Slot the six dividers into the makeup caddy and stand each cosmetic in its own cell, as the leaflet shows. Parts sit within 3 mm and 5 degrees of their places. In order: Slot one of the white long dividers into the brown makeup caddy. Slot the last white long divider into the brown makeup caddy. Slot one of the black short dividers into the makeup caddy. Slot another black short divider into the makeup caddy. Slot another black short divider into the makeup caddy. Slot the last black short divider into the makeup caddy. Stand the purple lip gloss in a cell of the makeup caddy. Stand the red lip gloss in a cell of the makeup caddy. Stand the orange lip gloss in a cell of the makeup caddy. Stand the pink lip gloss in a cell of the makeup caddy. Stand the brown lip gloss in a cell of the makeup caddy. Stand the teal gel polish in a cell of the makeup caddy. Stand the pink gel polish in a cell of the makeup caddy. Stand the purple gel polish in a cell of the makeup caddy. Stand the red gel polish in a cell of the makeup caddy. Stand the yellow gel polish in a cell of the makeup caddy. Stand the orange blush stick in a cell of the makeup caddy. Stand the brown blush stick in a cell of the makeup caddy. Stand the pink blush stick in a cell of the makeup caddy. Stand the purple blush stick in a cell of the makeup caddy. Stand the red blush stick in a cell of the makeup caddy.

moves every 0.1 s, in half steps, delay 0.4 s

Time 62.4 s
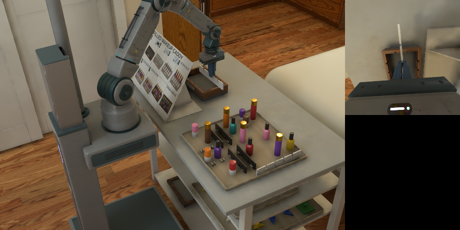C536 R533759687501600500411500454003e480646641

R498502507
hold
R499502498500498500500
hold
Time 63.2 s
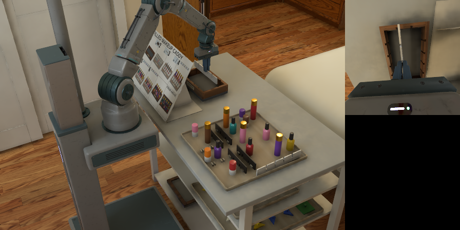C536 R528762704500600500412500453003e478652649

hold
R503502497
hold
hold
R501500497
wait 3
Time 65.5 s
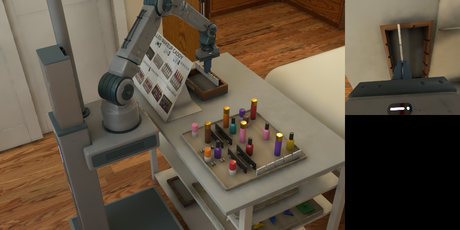C536 R530765705500600500411500454003e480654651

R501534497
R501524497
R501512497
hold
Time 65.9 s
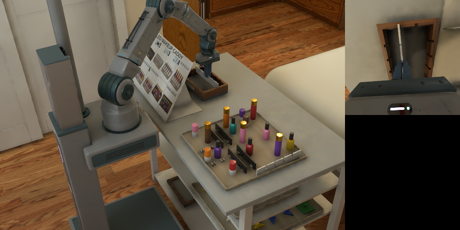C536 R530772705500600500411500453003e481657652

hold
R501508497500500500511
hold
hold
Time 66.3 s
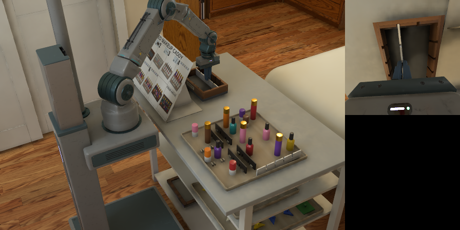C536 R530775705500600500411500454003e483660653

hold
R500494496
R500482496
R504464488500504500500
R510448475500510500500
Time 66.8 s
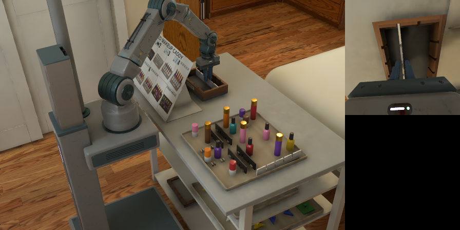C536 R530776705500600500411500454014e483660654

R519446450500518500510e474474495
R528454423500524500500
R536464403501528502500
R539470395501530502500
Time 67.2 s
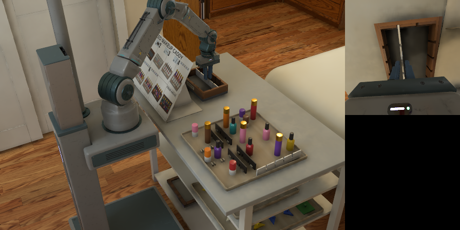C536 R530772704500600500411500454014e482658652

R541472393498530501500
R539474395498528501500
R539476395500528500500
R542478392500530500500e493484481
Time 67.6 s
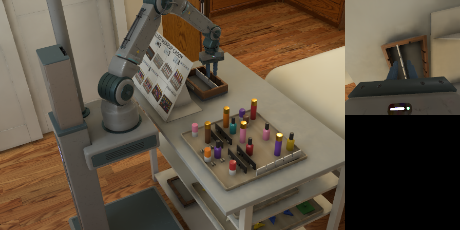C536 R535762691500600500405500468024e481649644

R540480391500530500500e492486486
R541480393498528501500
R541484393498528501500
R542486392500530500500
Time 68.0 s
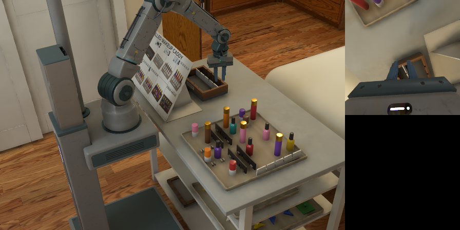C536 R543756670500600500401500489024e482643634

R541490393501530502500
R542490390500530500500
R542494392500528500500
R541494393500528500500
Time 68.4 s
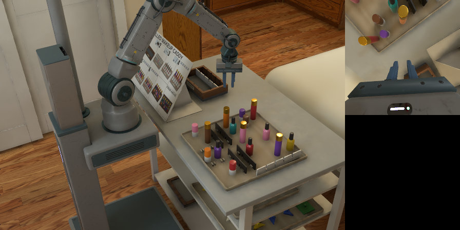C536 R550752648500600500400500509024e485640627

R540498391498528501500e510504492
R542500390498530501500e511506494
R542502392500530500500e515508490
R542502390500530500500e515508484
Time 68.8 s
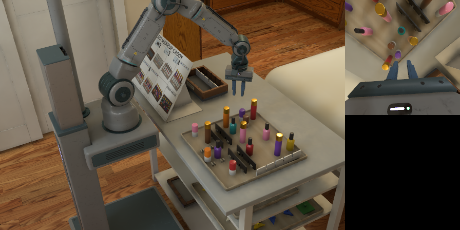C536 R558749626500600500405500530024e489640618

R540504391500528500500e517512483
R539506393500528500500
R537508394500528500500
R535506395499530498500
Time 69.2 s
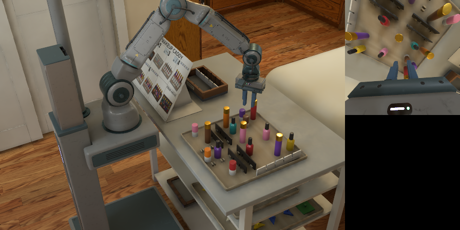C536 R566749604500600500413500549024e496643612

R529508397499530498500
R526508398499530498500
R518520407499528496500
R521544415499528496500
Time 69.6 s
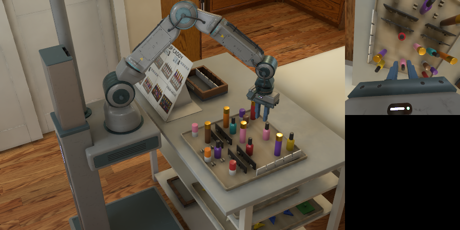C536 R575750582499600501424499566024e503649604

R522570428500526500500e561582475
R516580451500522500500
R506568476500514500500
R497542493
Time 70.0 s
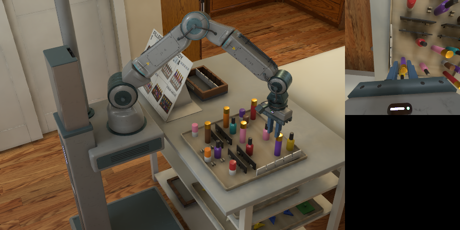C536 R582753561500600500440500580024e509654595

R497520497
hold
hold
hold
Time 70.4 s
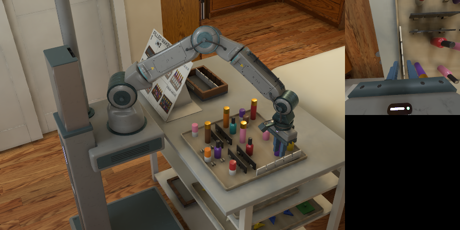C536 R586768550499600500453499588024e517665590

hold
hold
hold
R496500500
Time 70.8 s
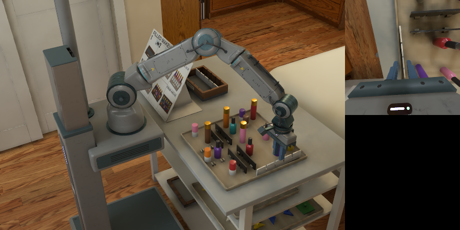C536 R586770550500600500453500588024e518666590

R494500500
hold
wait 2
R497514499
R498526501
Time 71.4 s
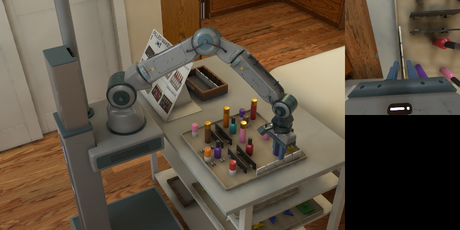C536 R585770550500600500453500588024e518666590

R498542501
R498550501
R497542499499500498500
R497528499
hold
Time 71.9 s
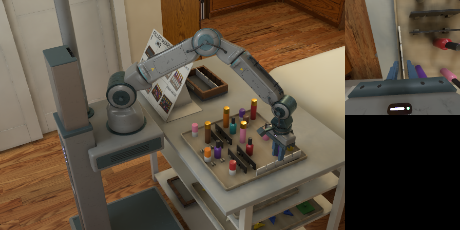C536 R585772551500600500453500588024e518667590

hold
hold
R497502499500500500476
hold
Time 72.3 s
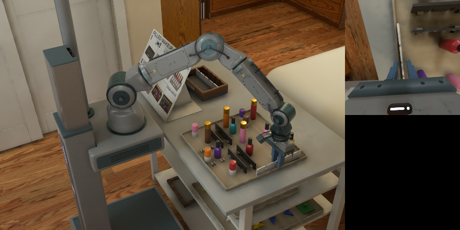C536 R585780551500600500453500588024e521671589

hold
hold
hold
hold
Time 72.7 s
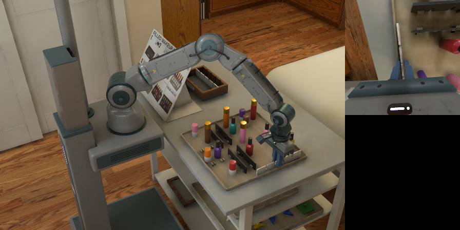C536 R585781551500600500453500588004e521671589

R497488499
R497470499
R499438498
R497414499500498500500
R497394503500490500500e483472517
R492388514502482499500e478468521
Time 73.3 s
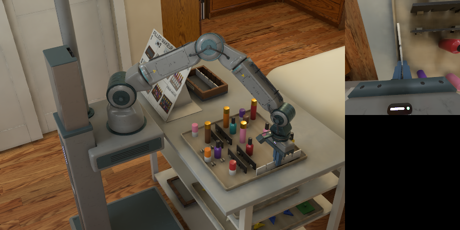C536 R585779551500600500453500588003e520671589

R486394537500474500500e472462528
R478408560500472500500e469460535
R473436587500470500500
R468460602501470502500
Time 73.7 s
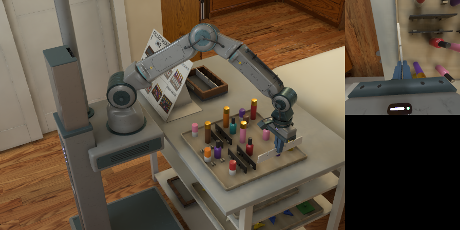C536 R585761552500600500449500586003e515662591

R465480612501470502500
R463488612500470500500
R461494611500470500500
R459496612500470500500
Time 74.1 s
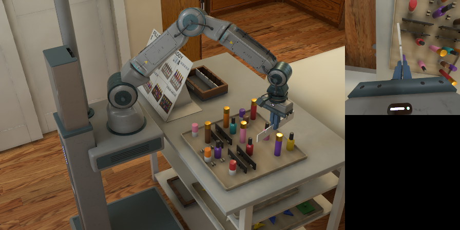C536 R581744566501600500433501574003e505650597

R458500610500470500500e483498551
R456502611501470502500e486502552
R456504611501470502500e489504549
R454506610500470500500e489506545
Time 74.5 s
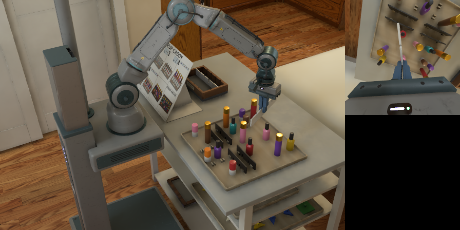C536 R574742589500600500419500558003e496642606

R451510608502470499500e489508545
R451512608502470499500
R451514606500470500500
R448518605500470500500
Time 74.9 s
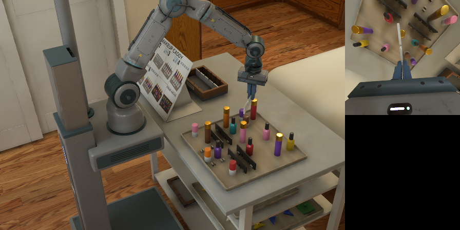C536 R567742612500600500408500540003e488638614

R447520603501470502500
R447522602503470501500
R448526599502470499500
R447530597500470500500
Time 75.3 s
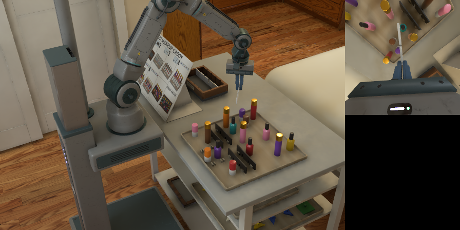C536 R557745634500600500402500520003e481636621

R446532595500472500500
R446534595503472501500e496534562
R449536590503470501500e493534565
R452540587503470501500
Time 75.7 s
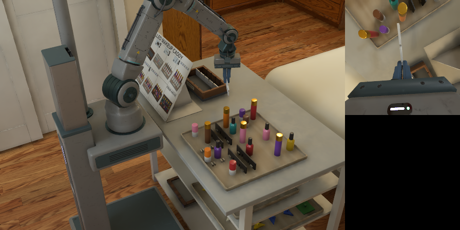C536 R546749656500600500400500498003e478637627

R455542584501470502500
R454542582501472502500
R448536582502472499500
R450528572502476499500
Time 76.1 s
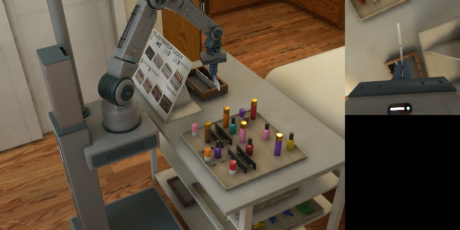C536 R533755678501600499403500477003e476641636

R465518548502484499500
R484512525501492502500
hold
R498502501
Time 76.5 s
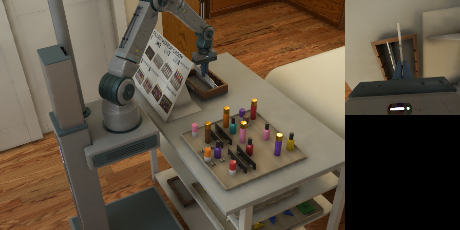C536 R524763695500600500409500459003e476646645

hold
hold
hold
hold
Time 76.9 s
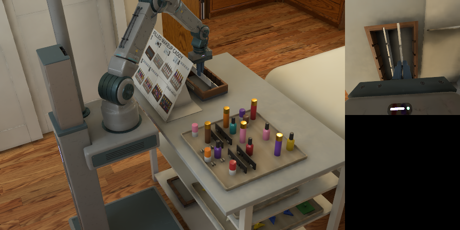C536 R520765700500600500411500454003e475649648

R503502497
R505502496
hold
hold
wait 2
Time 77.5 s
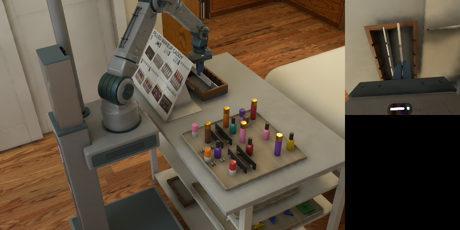C536 R520765700500600500411500454003e475649648

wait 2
R500510496
R500518496499498498500
R500524496
R501522497
R501526497
R503532497
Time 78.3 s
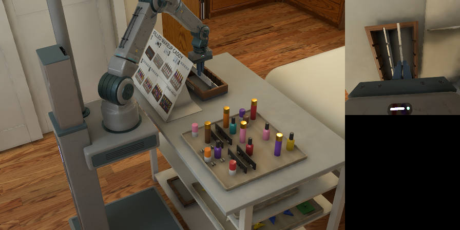C536 R521766700500600500411500454003e475649648

R501538497
R501538497
R501532497
R501522497
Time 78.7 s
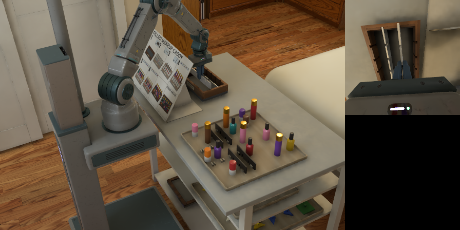C536 R521770700501600499412500453003e476651650

hold
hold
R501504497
hold
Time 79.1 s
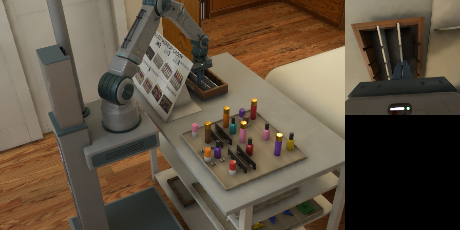C536 R521777700501600499412500453003e479655652

R501504497500500500511
hold
hold
hold
R501500497
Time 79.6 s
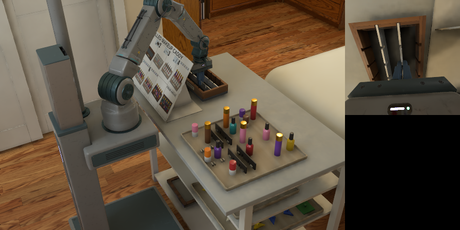C536 R521778700500600500412500453003e479655652

R501488497
R500470496
R502442495e464482505
R505416490e457470495
R510400475e461460481
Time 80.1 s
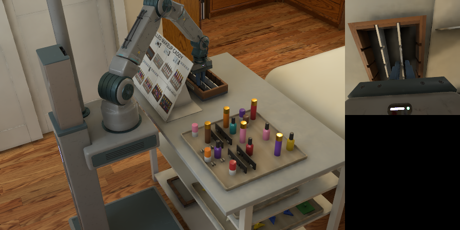C536 R521779700501600500412500453014e479656653

R517400455500500500510e467458470
R531420428e480462465
R541446410501502502500e491470465
R546474395
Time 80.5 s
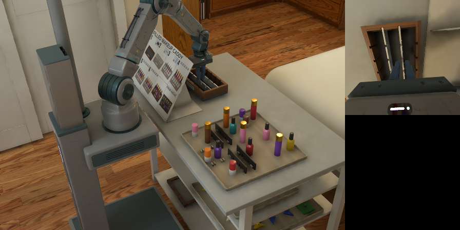C536 R521768700501600500412501453014e475650649

R548492390
R546502384
R541504384
R534506382
